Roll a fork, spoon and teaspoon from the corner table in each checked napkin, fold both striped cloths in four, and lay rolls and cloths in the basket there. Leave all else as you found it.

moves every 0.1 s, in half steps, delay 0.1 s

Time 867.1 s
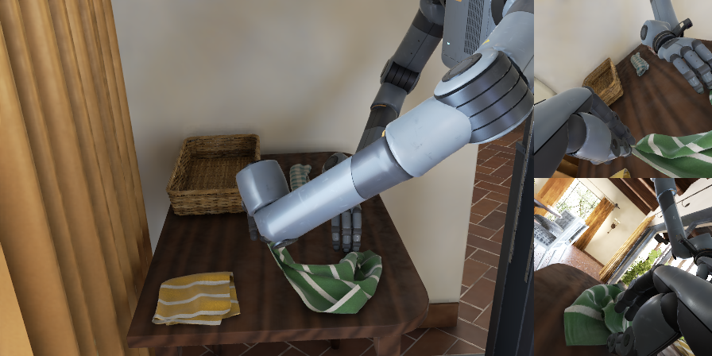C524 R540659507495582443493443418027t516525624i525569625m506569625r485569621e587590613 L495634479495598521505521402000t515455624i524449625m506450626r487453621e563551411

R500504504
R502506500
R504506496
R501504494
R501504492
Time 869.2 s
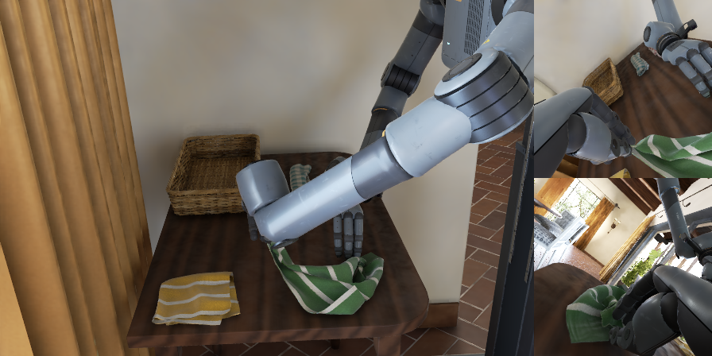C524 R541661503495582443493443418007t517534624i524557625m506558625r486560621e587592610 L495634479495598521505521402000t515455624i524449625m506450626r487453621e563551411

R500502504t500505500i499493499m500494500r500496500
Rt500505500i499493499m500494500r500496500
Rt500505500m500494500r500496500
Rt500506500m500495500r500496500
Rt500506499m500497499r500496500
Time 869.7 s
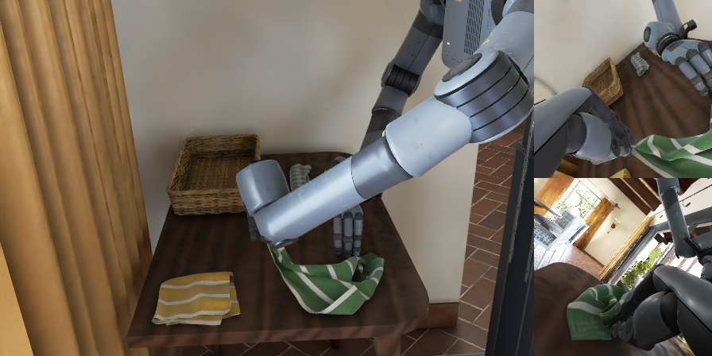C524 R541661504495582443493443418000t517538624i524549625m506550625r487555621e587592610 L495634479495598521505521402000t515455624i524449625m506450626r487453621e563551411

Rt500507499i500497499r501494500
Rt502516494i499491496m500495497
Rt504527488i499485493m500492495r500496500
Rt505534483i498481491m500489494
Rt506533484m500490495
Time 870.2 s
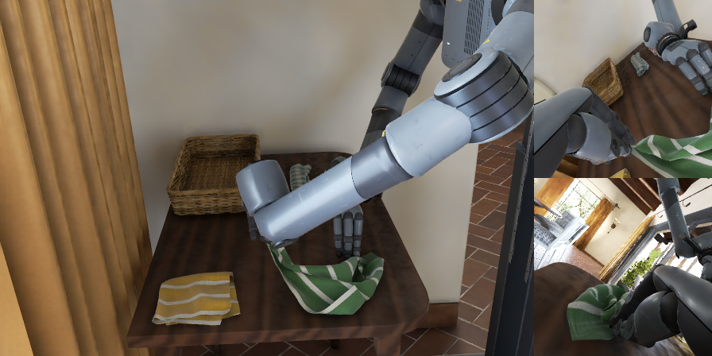C524 R541661504495582443493443418000t515541624i523547624m506548625r487548621e587592610 L495634479495598521505521402000t515455624i524449625m506450626r487453621e563551411

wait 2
R496492504
R493482509
R491478511m500490494
R491480511
R491480511
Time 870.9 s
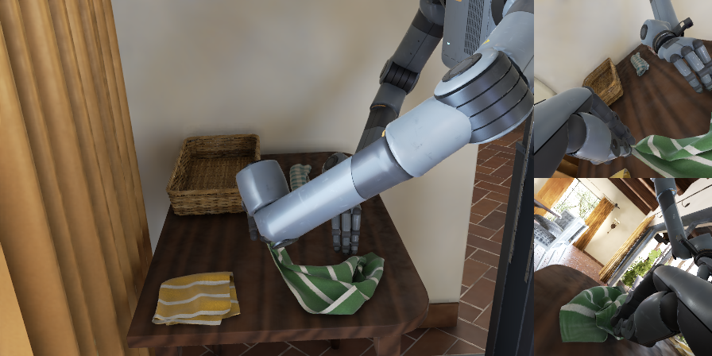C524 R540658506495582443493443418000t515542624i524547624m506548625r487547621e586590614 L495634479495598521505521402000t515455624i524449625m506450626r487453621e563551411

R491480511
R491480511t502501500i500504501m500503500r500504500
R493482511
R497488506t502501500
R498496502t501503499i500498499m500500499
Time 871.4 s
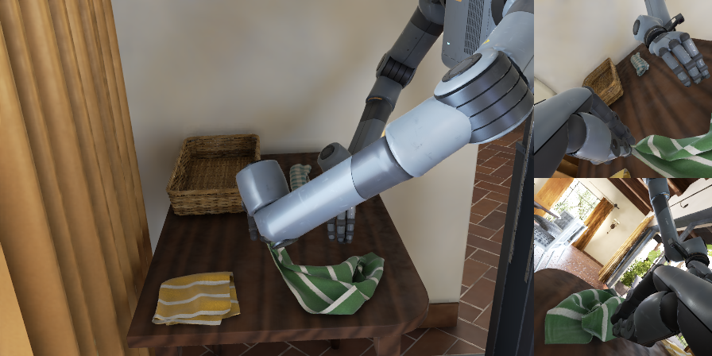C524 R537653509495582443493443418000t516541624i524552625m506551625r487551621e585587617 L495634479495598521505521402000t515455624i524449625m506450626r487453621e563551411

Rt501504499
Rt501503499i500498499
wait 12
Ri500499500
hold
hold
Rt500502499i500498499
hold
hold
Rt501503499m500499500
Rt501504499
Ri500498499
hold
Rt501503499
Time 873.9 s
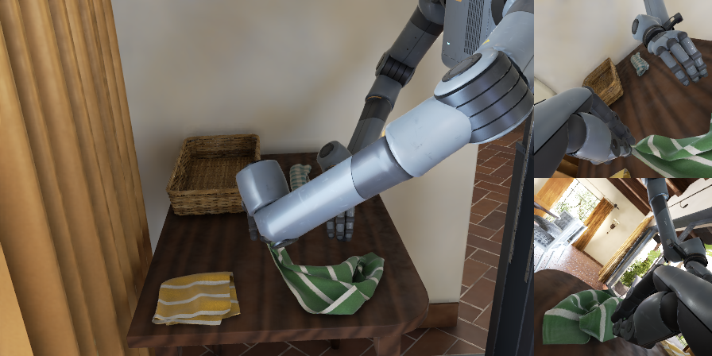C524 R537652509495582443493443418000t516542623i524552625m506551625r487551621e585587617 L495634479495598521505521402000t515455624i524449625m506450626r487453621e563551411

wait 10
R495496509r500501500 L513482505502498502500
R490494519500502500500t500495500i500505501m500506500r499507501 L525466507504498504500
R487492524500504500500t500482501i501515502m500516501r498517501 L529460507504500504500
R488492521500504500500t500475500i502524501m500527502r498520500 L529458509506500501500
R488492521500504500500t500478500i502517500m500518500r498519499 L527460509506500501500
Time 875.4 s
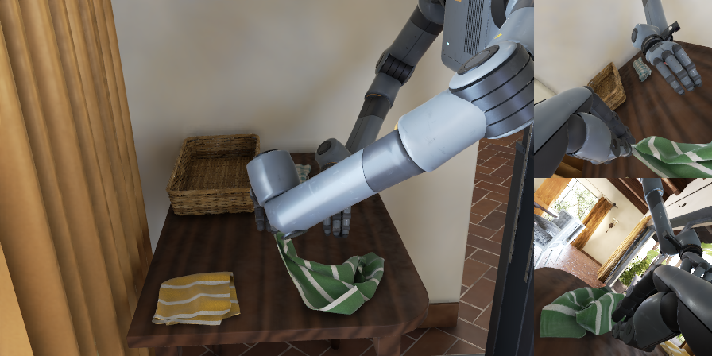C524 R535651512494582443491443418006t516536624i524558626m506558625r486559622e585585619 L499628480493597523505523403000t515455624i524449625m506450626r487453621e567547406

R488494521500504500500i501513498m500511498 L525462509504500502500
R486494522500504500500i501506499 L523458509504500502500
R486492522500504500500m500502500r500502500 L523458509506500503500
R488492521500504500500t501500500i500500499 L523460509506498503500
R488494521500504500500i500499500 L523458509506498501500
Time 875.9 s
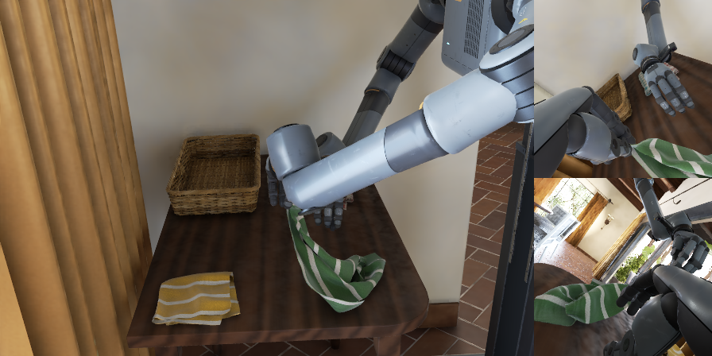C524 R531649519492582444488443419048t516514624i526579625m506578625r485578621e586583623 L507615483490595528505529404000t515455624i524449625m506450626r487453621e575540400

R488494521 L521458508506500501500
R488492521500504500500 L521458508504500502500
R486492522 L519456510504500504500
R488494521500504500500 L519456510506500503500
R487494524500504500500 L517458510506498503500
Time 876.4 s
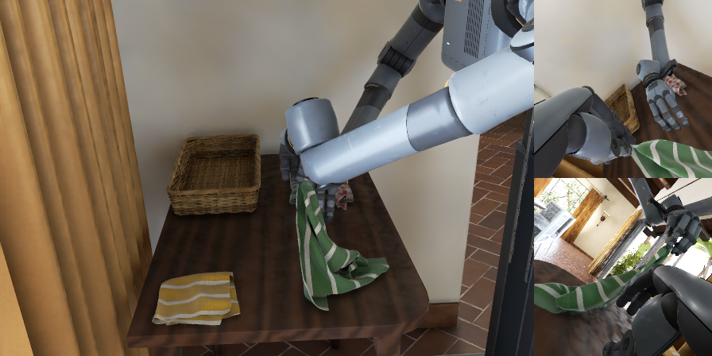C524 R528647524490582444486443419047t517515624i526578625m506578625r485578621e587581625 L512604485488594532505533406000t515455624i524449625m506450626r487453621e580535398

R489494523500504500500 L517456510506498503500
R488492521500504500500 L517456510506500501500
R488492519500504500500 L517456510506500501500
R486492522500504500500 L515454510506498503500
R486492522500504500500 L515454510506498503500
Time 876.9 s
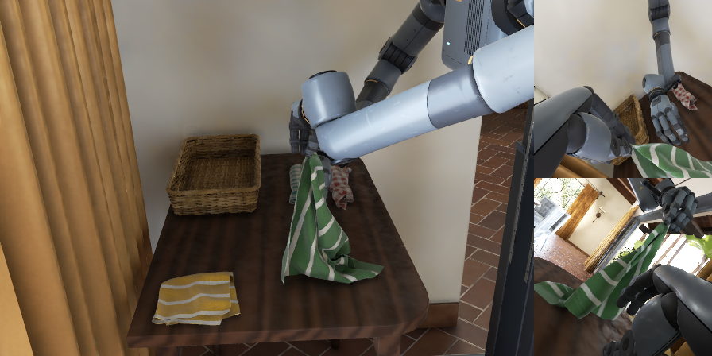C524 R525646530488582444483443420047t517515624i526578625m506578625r485578621e588579627 L517592488485592537505538408000t515455624i524449625m506450626r487453621e586529395

R488492521 L515454510506500503500
R488494519500504500500 L513458509506500503500
R491496513 L507474505
hold
hold
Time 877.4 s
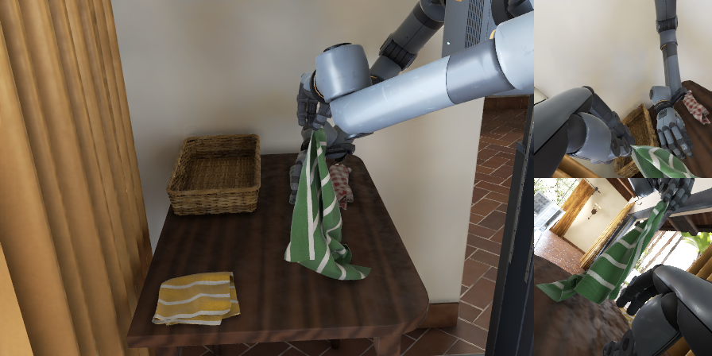C524 R521644535486582445480443420047t517515624i526578625m506578625r485578621e589577629 L520581491482589541505543410000t515455624i524449625m506450626r487453621e590524394

hold
hold
hold
hold
hold
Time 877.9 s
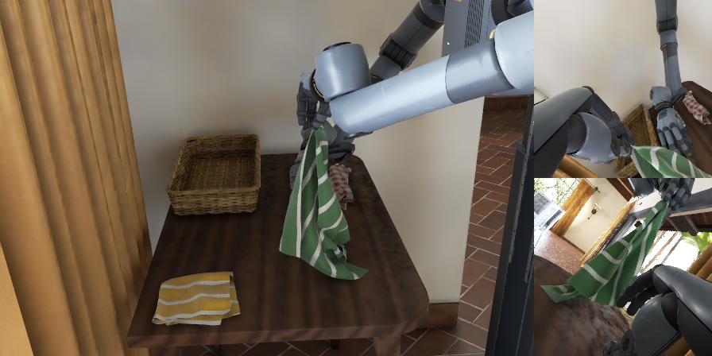C524 R521644535486582445480443420047t517515624i526578625m506578625r485578621e589577629 L520581490482589541505543410000t515455624i524449625m506450626r487453621e590524394

hold
hold
hold
hold
hold
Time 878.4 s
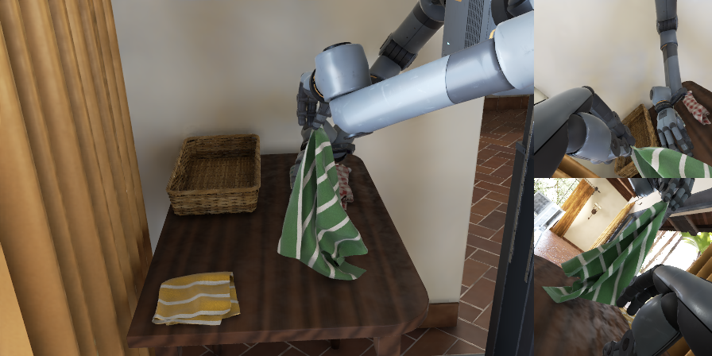C524 R522644535486582445480443420047t517515624i526578625m506578625r485578621e589577629 L520581490482589541505543410000t515455624i524449625m506450626r487453621e590524394

hold
hold
hold
hold
hold
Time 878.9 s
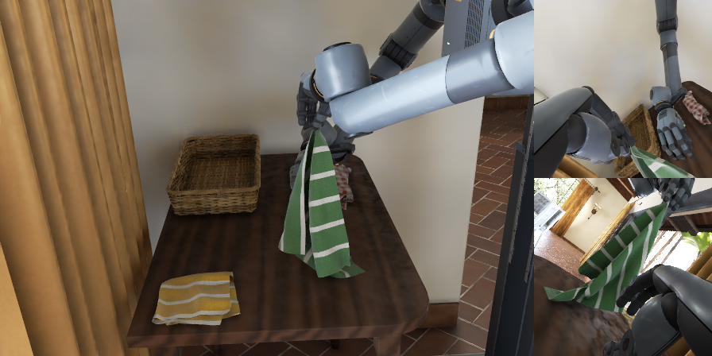C524 R522644535486582445480443420047t517515624i526578625m506578625r485578621e589577629 L520581490482589541505543410000t515455624i524449625m506450626r487453621e590524394

hold
hold
hold
hold
hold
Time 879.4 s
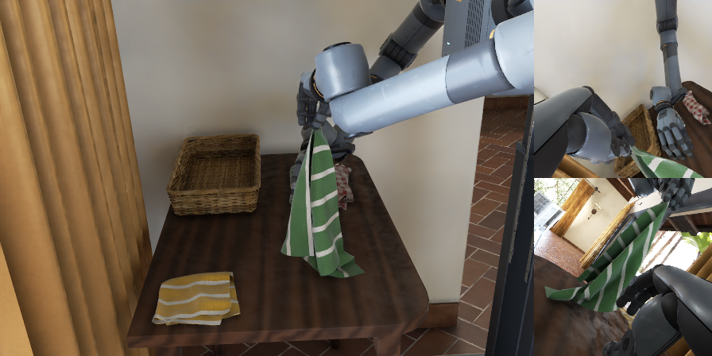C524 R522644535486582445480443420047t517515624i526578625m506578625r485578621e589577629 L520581490482589541505543410000t515455624i524449625m506450626r487453621e590524394

hold
hold
hold
hold
hold
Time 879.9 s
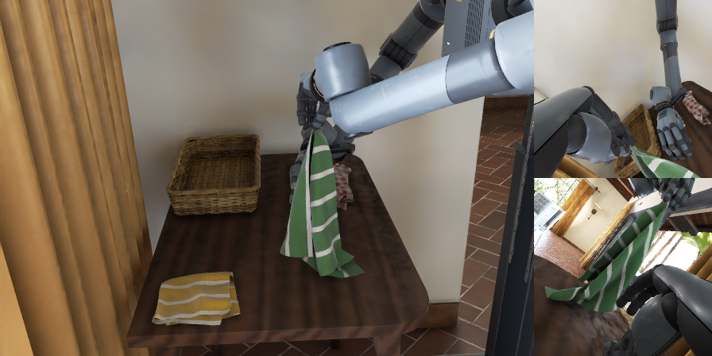C524 R522644535486582445480443420047t517515624i526578625m506578625r485578621e589577629 L520581490482589541505543410000t515455624i524449625m506450626r487453621e590524394

hold
hold
hold
hold
hold
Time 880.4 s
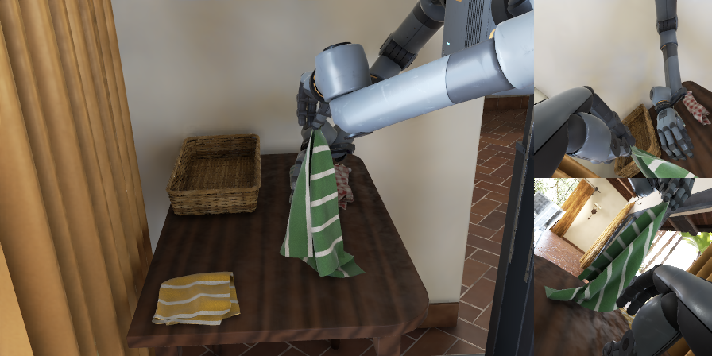C524 R522644535486582445480443420047t517515624i526578625m506578625r485578621e589577629 L520581490482589541505543410000t515455624i524449625m506450626r487453621e590524394

hold
hold
hold
hold
hold
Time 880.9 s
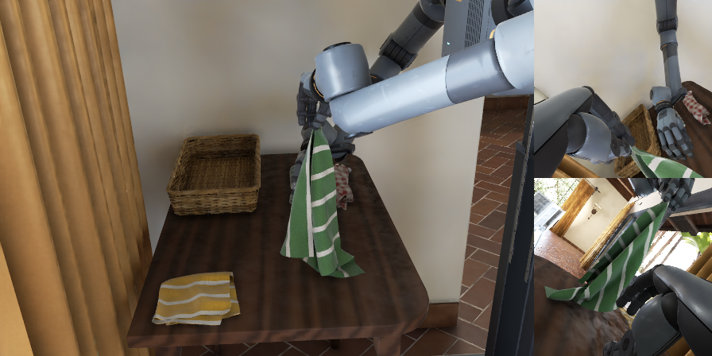C524 R522644535486582445480443420047t517515624i526578625m506578625r485578621e589577629 L520581490482589541505543410000t515455624i524449625m506450626r487453621e590524394

hold
hold
hold
hold
hold
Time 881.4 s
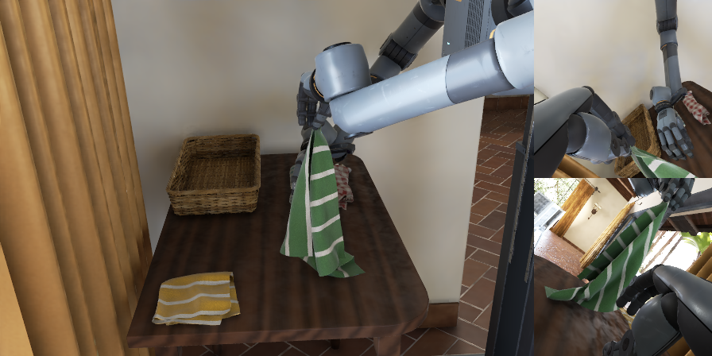C524 R522644535486582445480443420047t517515624i526578625m506578625r485578621e589577629 L520581490482589541505543410000t515455624i524449625m506450626r487453621e590524394

hold
hold
hold
hold
hold
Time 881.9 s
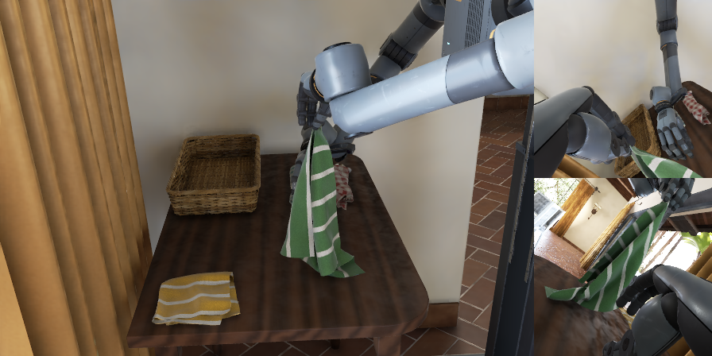C524 R522644535486582445480443420047t517515624i526578625m506578625r485578621e589577629 L520581490482589541505543410000t515455624i524449625m506450626r487453621e590524394

hold
hold
hold
hold
hold
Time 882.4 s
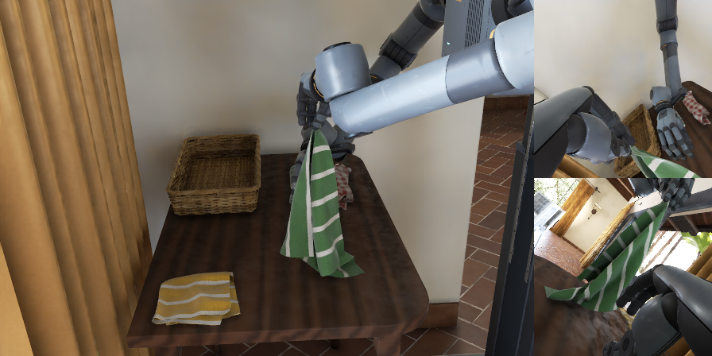C524 R522644535486582445480443420047t517515624i526578625m506578625r485578621e589577629 L520581490482589541505543410000t515455624i524449625m506450626r487453621e590524394

hold
hold
hold
R501500494495510491500t500501500m500499500r500498500 L496498502500498500500
R502500486488522481500t500507499i500496499m500498499 L490496503502496500500
R504500483486526480500t500503500i500498500m500498500 L488494501502496500500
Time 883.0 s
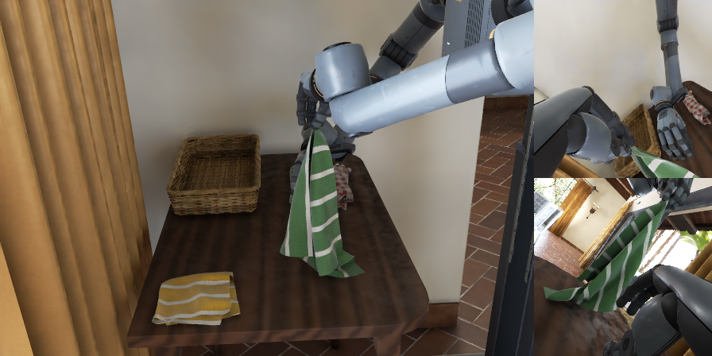C524 R522644535487582444476442422047t517515624i526578625m506578625r485578621e590578629 L520581491482589541506543410000t515455624i524449625m506450626r487453621e590524394

R504498485488526479500t500506500i500496500m500498500 L490494501500496500500
R504498483487526477500t500499500i500500501m500499500 L490494503500496500500
R502498484488526479500 L490496503502496500500
R502500486488526479500i500501500 L488496503502496500500
R502498486488526479500 L488494503500496500500
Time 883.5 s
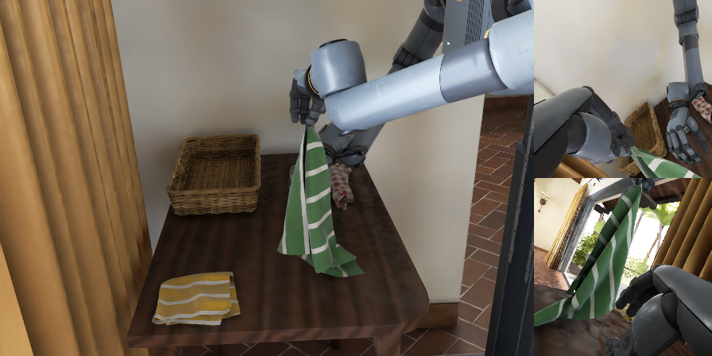C524 R523643530489577437446442439040t517519623i526575625m506575624r485576621e599583626 L517580491481589542509544411000t515455624i524449625m506450626r487453621e589525395

R504498483488526479500 L488494503500496500500
R504500483488526479500 L490496503500496500500
R504498483487526477500 L490496501500496500500
R504498483488526479500 L488496501502496500500
R504498483488526479500 L488494503502496500500
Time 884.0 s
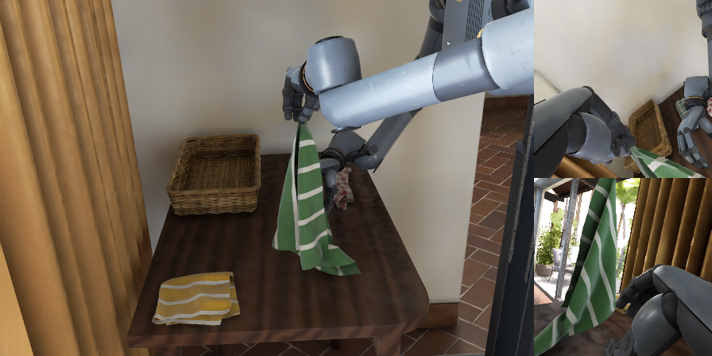C524 R523643525488571431422450462041t517518623i526576625m506575624r485576621e610589619 L513578492479589541513544411000t515455624i524449625m506450626r487453621e587525395

R504500483488526479500 L490494503500496500500
R504498481488526479500 L490496503500496502500
R504500483488526479500 L490496503500496500500
R506500483487526477500 L488494503502494500500
R506498483488526479500 L488494501
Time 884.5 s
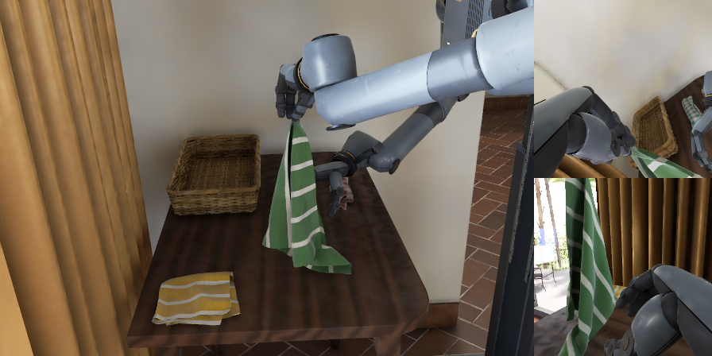C524 R524642521484565426407464489041t517518623i526576625m506575624r485576621e624595606 L510577493478588541516545412000t515455624i524449625m506450626r487453621e586526395

R504498483490526479500 L490496501500496500500
R504498483490526479500 L490496501500496500500
R504498483488526479500 L488496503500496500500
R504500483487526477500 L488494503500496500500
R504500483487526477500 L488494503502496500500
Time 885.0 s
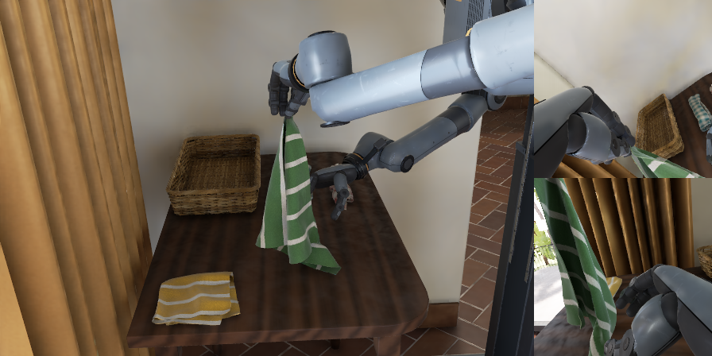C524 R525642516478560423402485516041t517518623i526576625m506575624r485576621e637597587 L507576493476588541519545413000t514455624i524449625m506450626r487453621e584526396

R504498483488524481500 L490496503502496500500
R503498490493514489500 L494498503
L498498500
hold
hold
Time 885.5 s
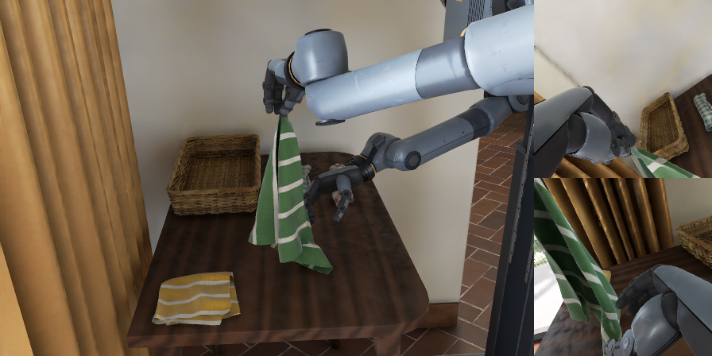C524 R526642513474557422405500532041t517518623i526576625m506575624r485576621e643595571 L505575494475588541522546414000t514455624i524449625m506450626r487453621e583526396

hold
hold
hold
hold
hold
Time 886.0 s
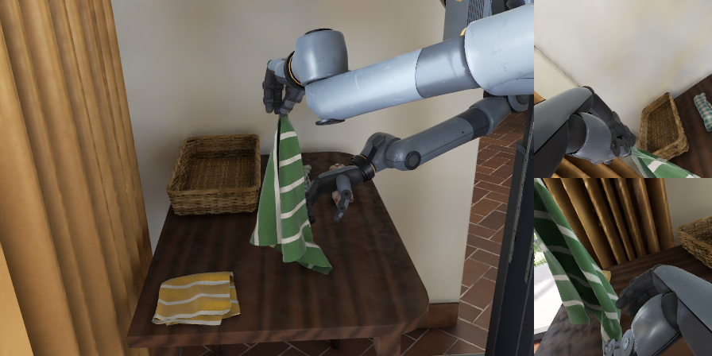C524 R526642513474557422405500532041t517518623i526576625m506575624r485576621e643595571 L505575494475588541522546414000t514455624i524449625m506450626r487453621e583526396

hold
hold
hold
hold
hold
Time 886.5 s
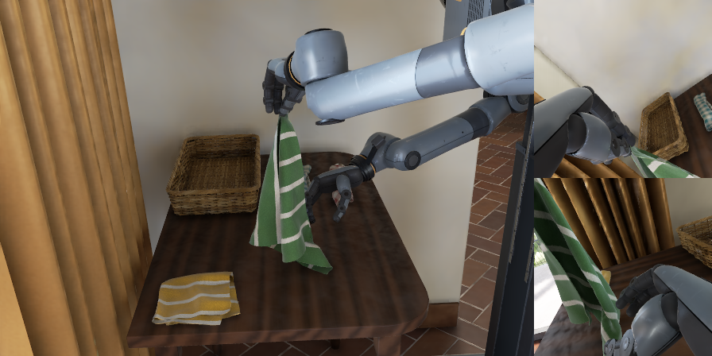C524 R526642513474557422405500532041t517518623i526576625m506575624r485576621e643595571 L505575494475588541522546414000t514455624i524449625m506450626r487453621e583526396

hold
hold
hold
hold
hold
hold
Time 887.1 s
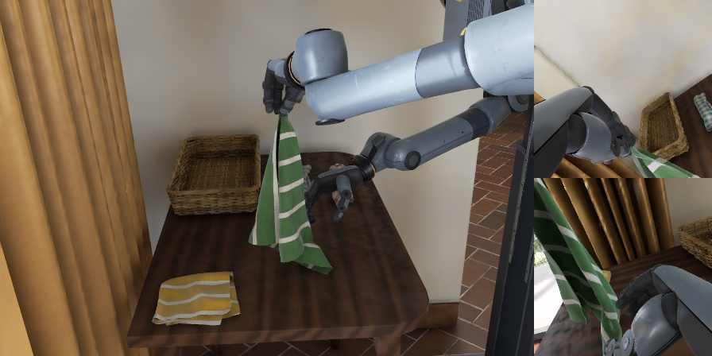C524 R526642513474557422405500532041t517518623i526576625m506575624r485576621e643595571 L505575494475588541522546414000t514455624i524449625m506450626r487453621e583526396

hold
hold
hold
hold
hold
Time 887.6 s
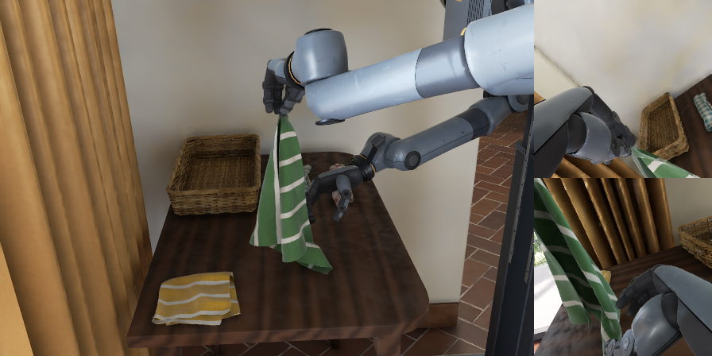C524 R526642513474557422405500532041t517518623i526576625m506575624r485576621e643595571 L505575494475588541522546414000t514455624i524449625m506450626r487453621e583526396

hold
hold
hold
hold
hold
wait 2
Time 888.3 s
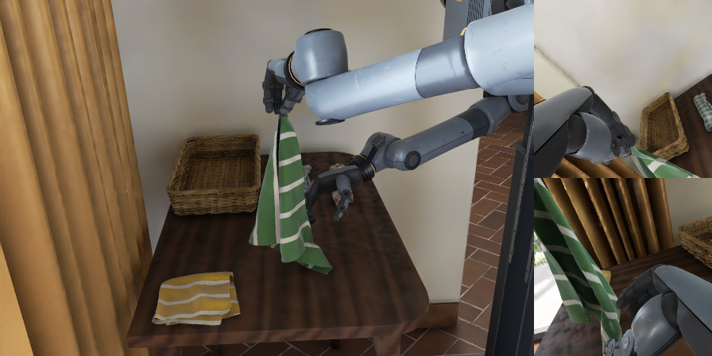C524 R526642513474557422405500532041t517518623i526576625m506575624r485576621e643595571 L505575494475588541522546414000t514455624i524449625m506450626r487453621e583526396

hold
hold
hold
Re498500504
Re492504521
Re484508540
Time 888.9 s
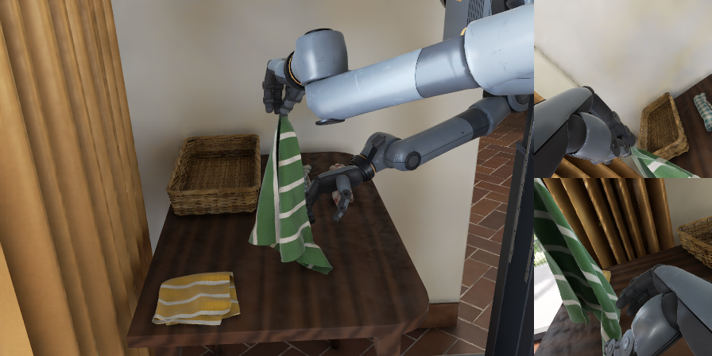C524 R526641513474557422405500532041t517518623i526576625m506575624r485576621e643595571 L505575494475588541522546414000t514455624i524449625m506450626r487453621e583526396

Re481508546
Re479508547
Re475508549
Re472506552
Re468504552
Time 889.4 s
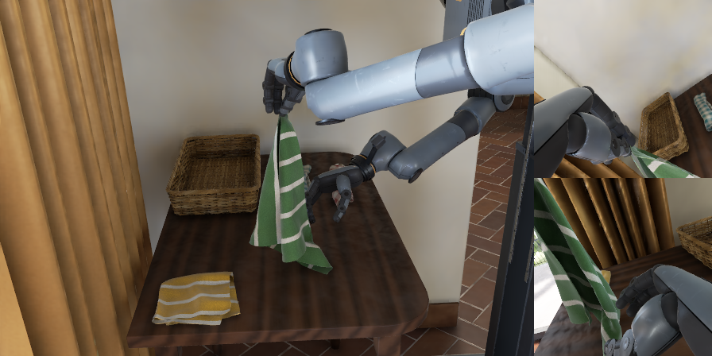C524 R526642513474558423405500532041t517518623i526576625m506575624r485576621e638597583 L505575494475588541522546414000t514455624i524449625m506450626r487453621e583526396

Re462502557
Re453500562
Re443496565
Re433492568
Re423486567
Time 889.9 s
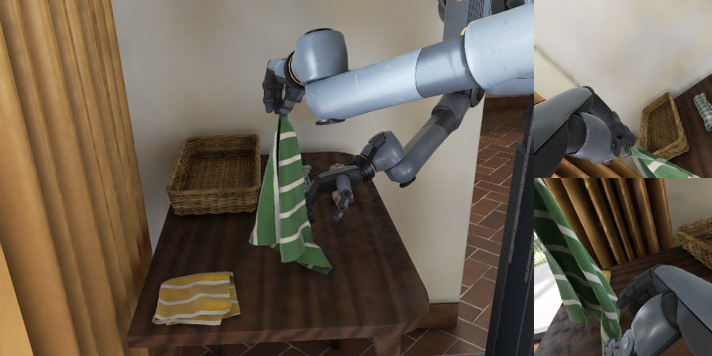C524 R526642513473557423405500532041t517518623i526576625m506575624r485576621e626597599 L505575494475588541522546414000t514455624i524449625m506450626r487453621e583526396

R500500498t500501500i500498500m500499500r500498500e418482560
R507500491500510500500t500505500i499494500m500495500r500495500e458494521
R520502480498522500500e509512475
R525502471496528500500t500504500i500495500m500495500r500495500
R520502467496530502500t500503500
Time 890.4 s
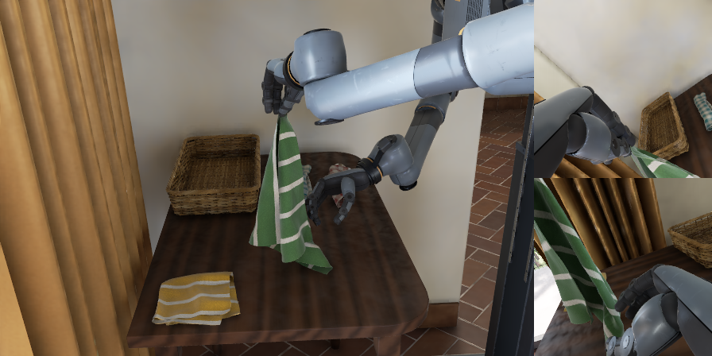C524 R529642509463556426411500545031t517522623i526570625m506570624r485571621e616597605 L505575494475588541522546414000t514455624i524449625m506450626r487453621e583526396

R512504468498530502500t500504499i500496499
R505504469498528500500t500499500i500500499
R498504468496528500500t500502500i500499500m500499500
R496504466498530500500t501509498i500495499m500497499
R492504463498530502500t501517496i499491498m500495499
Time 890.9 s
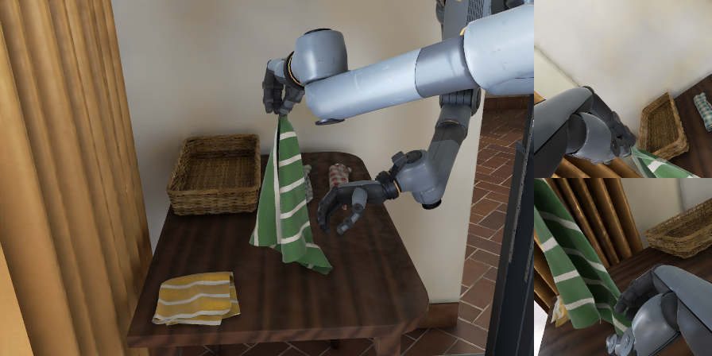C524 R529643502445554437425500566026t517525623i525567624m506568624r485569621e621601590 L505575494475588541522546414000t514455624i524449625m506450626r487453621e583526396

R489506461498528502500t500498501i500503501m500501501
R493504473500518500500
hold
Ri500502500m500501500
hold
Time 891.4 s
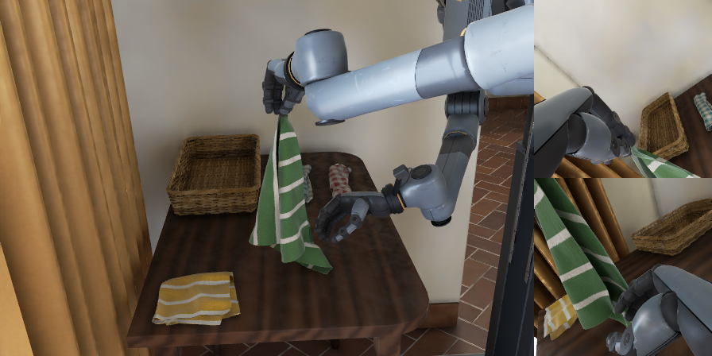C524 R527644495434553447437500578026t517526624i525568625m506568625r485569621e620603574 L505575494475588541522546414000t514455624i524449625m506450626r487453621e583526396

hold
hold
hold
hold
hold
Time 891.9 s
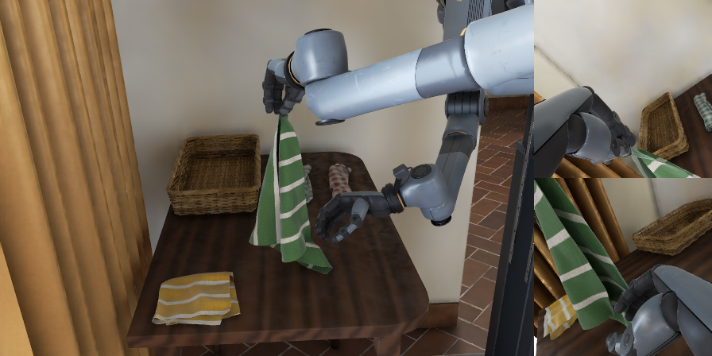C524 R527644496434553447437500578027t517525624i525569625m506569625r485569621e620603574 L505575494475588541522546414000t514455624i524449625m506450626r487453621e583526396

hold
hold
hold
R495500507
R489498513
R485498512
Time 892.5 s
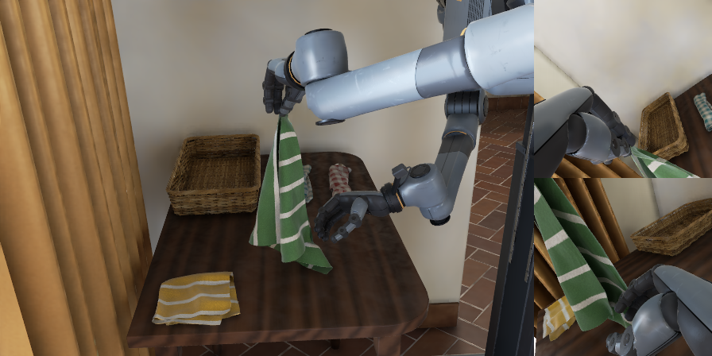C524 R526643497434553447437500577027t517525624i525569625m506569625r485569621e619603575 L505575494475588541522546414000t514455624i524449625m506450626r487453621e583526396

R483500508
R482500504
R482498500
R480500498
R482500500
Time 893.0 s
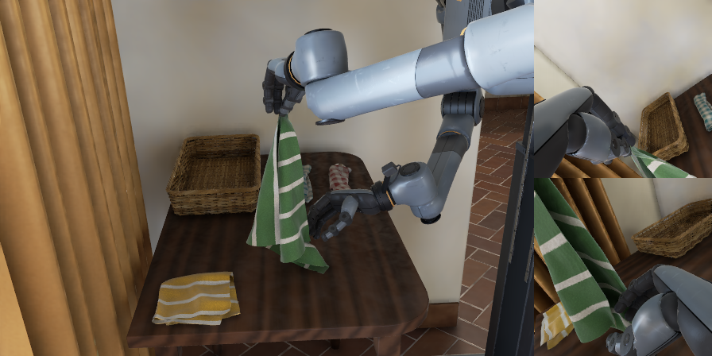C524 R522643498434553447437500578027t517525624i525569625m506569625r485569621e618603575 L505575494475588541522546414000t514455624i524449625m506450626r487453621e583526396

R482500500
R482498498
R483498494
R483500494
R483500492
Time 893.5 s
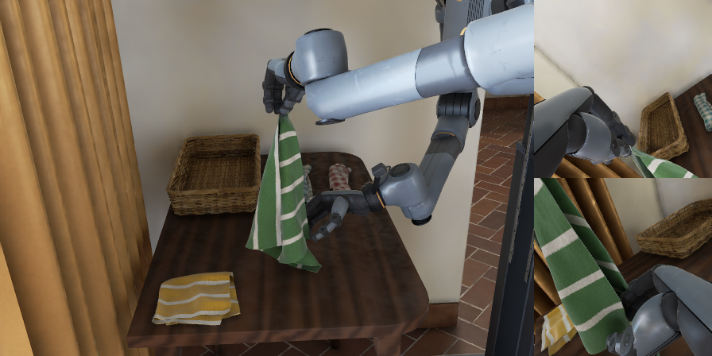C524 R516643497434553447437500578027t517525624i525569625m506569625r485569621e614603573 L505575494475588541522546414000t514455624i524449625m506450626r487453621e583526396

R483500492
hold
hold
R500498500
hold
hold
